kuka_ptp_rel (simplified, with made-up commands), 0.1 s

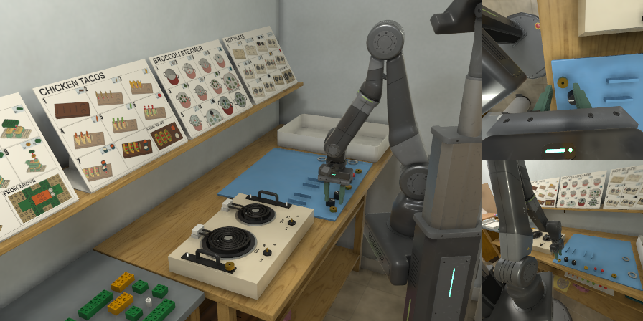R joints -68 25 126 0 28 -82, 219 224 62, 0 0 -100, 50 86 1, 40. Torso joints 454. Base. Camera -1191 588 830, 92 -3 -39, -4 -100 -3

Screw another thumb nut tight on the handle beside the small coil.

PTP_REL {A1 0.05, A2 0.09, A3 0.06, A4 0.00, A5 -0.15, A6 -0.05}
